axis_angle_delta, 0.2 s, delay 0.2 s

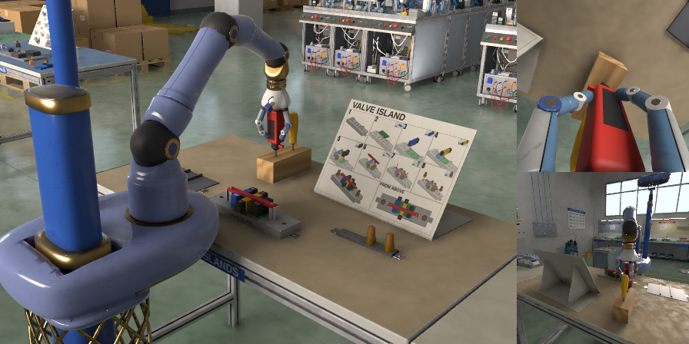R 620 155 148, 6 5 -100, 1 100 5, 41, tips 0 -25 146, 26 14 146, -28 11 146. Base. Camera -696 -1105 716, 65 67 -36, 71 -70 0

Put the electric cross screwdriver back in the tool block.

position: 0.0 0.0 0.1; rotation: -0.21 0.98 -0.03 0.3; gripper: 2.6; thumb: 0.0 0.1 -0.1; index: -0.5 0.1 -0.1; middle: 0.6 -0.2 -0.2
